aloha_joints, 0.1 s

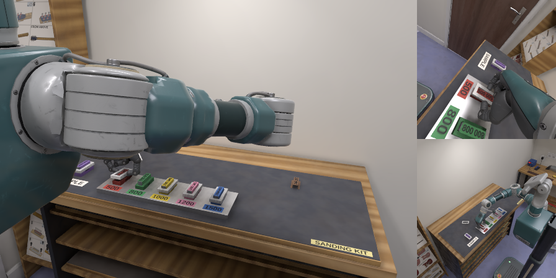R joints 75 31 -92 104 93 -51 -20, 427 82 41, -11 0 -99, 1 100 0, 16, tips 17 25 107, 18 67 108, 6 44 64, -10 41 57, -22 41 52. Torso joints 711. Base. Camera -244 -396 456, 89 29 -36, 32 -95 1
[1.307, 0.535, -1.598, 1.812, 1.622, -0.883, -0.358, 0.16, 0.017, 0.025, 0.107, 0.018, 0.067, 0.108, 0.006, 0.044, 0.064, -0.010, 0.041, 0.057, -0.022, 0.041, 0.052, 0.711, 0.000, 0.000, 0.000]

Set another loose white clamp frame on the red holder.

[1.314, 0.547, -1.623, 1.869, 1.492, -0.839, -0.293, 0.01, 0.017, 0.027, 0.106, 0.018, 0.062, 0.106, 0.006, 0.044, 0.064, -0.010, 0.041, 0.057, -0.021, 0.041, 0.053, 0.711, 0.000, 0.000, 0.000]
